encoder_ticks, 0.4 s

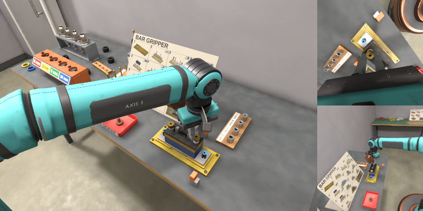R joints 39 0 102 0 78 -79, 520 -370 124, 0 0 -100, -65 76 0, 22. Camera 90 -457 666, 66 32 -68, 37 -93 -9
2491,2043,3208,2050,2940,1145,22

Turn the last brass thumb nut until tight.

2492,2042,3209,2051,2939,1775,0
